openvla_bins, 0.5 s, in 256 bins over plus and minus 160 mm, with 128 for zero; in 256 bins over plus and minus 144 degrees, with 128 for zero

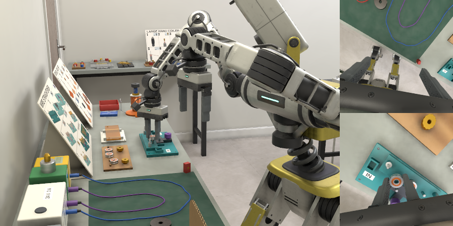R -65 86 1638, 1 96 28, -86 -13 49, 29. L 69 -3 1220, 1 96 28, -48 -24 84, 110. Base. Camera 1413, -1 -96 -28

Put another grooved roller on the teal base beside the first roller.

127 132 129 128 128 128 0 128 128 128 128 128 128 255 128 128 128
